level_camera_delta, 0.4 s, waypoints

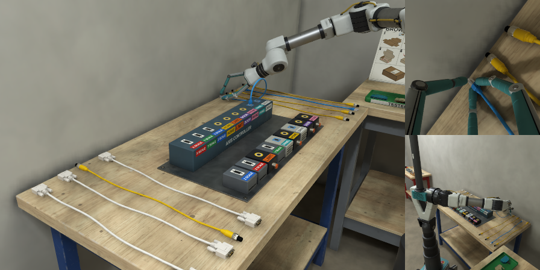R 100 515 1574, -70 62 36, 55 78 -28, 14, tips 0 -17 200, 11 6 202, -9 6 203. Base. Camera 532, 0 41 91, 100 0 0

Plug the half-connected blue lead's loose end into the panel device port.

R500462502497500493486i495500499m505501499 B500500500
